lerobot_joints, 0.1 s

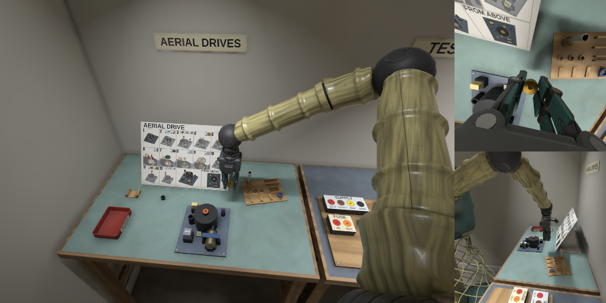R joints 116 52 38 110 -83 -56 -95, 679 -342 952, 0 0 -100, -60 -80 0, 24. Torso joints 774. Base. Head -27 39. Camera 126 -40 1633, 69 -36 -63, -46 -89 0
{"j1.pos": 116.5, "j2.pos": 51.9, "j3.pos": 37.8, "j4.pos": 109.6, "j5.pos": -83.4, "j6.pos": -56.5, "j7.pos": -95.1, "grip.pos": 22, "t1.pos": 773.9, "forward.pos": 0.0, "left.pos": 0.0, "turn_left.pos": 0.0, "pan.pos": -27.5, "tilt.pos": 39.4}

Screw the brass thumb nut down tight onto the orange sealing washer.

{"j1.pos": 115.7, "j2.pos": 50.2, "j3.pos": 39.4, "j4.pos": 112.8, "j5.pos": -85.2, "j6.pos": -56.6, "j7.pos": -104.7, "grip.pos": 13, "t1.pos": 773.6, "forward.pos": 0.1, "left.pos": 0.0, "turn_left.pos": 0.0, "pan.pos": -27.5, "tilt.pos": 39.4}
